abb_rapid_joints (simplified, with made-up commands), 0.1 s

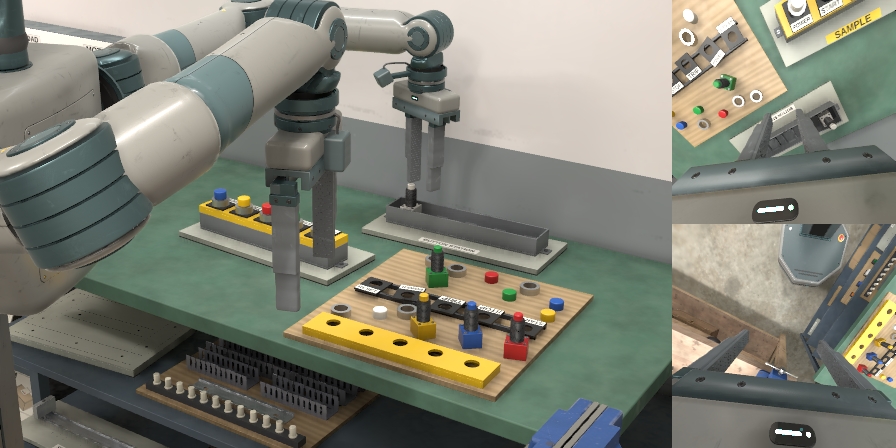R joints 112 39 -86 115 -67 98 -102, 495 -166 311, 0 0 -100, 0 100 0, 128. L joints 100 84 -97 99 91 -93 64, 482 610 141, 0 0 -100, -76 65 0, 44. Torso joints 709. Base. Camera 807 -1221 820, -24 89 -38, 97 25 0
T_ROB_R: MoveAbsJ [112.4,39.3,-86.5,115.4,-66.6,98.2,-101.6], v10, fine, tool0;
T_ROB_R: g_MoveTo 128.0;
T_ROB_L: MoveAbsJ [99.9,84.1,-96.6,99.0,91.2,-93.0,64.0], v10, fine, tool0;
T_ROB_L: g_MoveTo 44.4;
Set_torso [709.2];
Set_base [0.0,0.0,0.0];

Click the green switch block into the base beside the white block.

T_ROB_L: MoveAbsJ [102.1,79.4,-100.1,103.3,92.7,-91.0,60.8], v300, fine, tool0;
Set_base [0.1,-0.1,0.0];
